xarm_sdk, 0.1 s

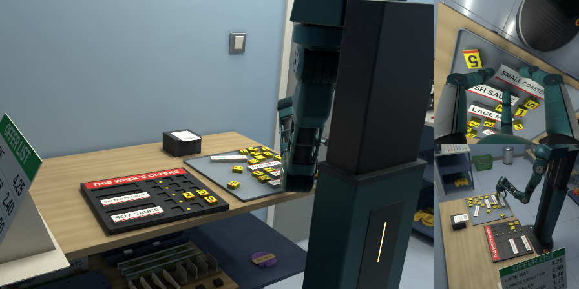R 332 -230 825, -1 0 -100, 3 100 0, 52, tips 0 -34 152, 30 17 153, -30 17 153. Base. Camera -674 781 1377, 79 -52 -32, -54 -84 5
arm.set_servo_cartesian([332.1, -230.3, 825.3, 179.9, -0.3, 178.6])
arm.set_gripper_position(300)
arm.move_thumb(0.0, -34.0, 152.0)
arm.move_index(30.0, 17.3, 152.9)
arm.move_middle(-29.8, 17.2, 152.8)
base.move(0.0, 0.0, 0.0)

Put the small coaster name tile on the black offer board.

arm.set_servo_cartesian([332.0, -230.4, 822.0, 180.0, -0.3, 178.7])
arm.set_gripper_position(299)
arm.move_thumb(0.0, -33.5, 152.0)
arm.move_index(29.3, 17.3, 152.5)
arm.move_middle(-29.9, 16.7, 152.8)
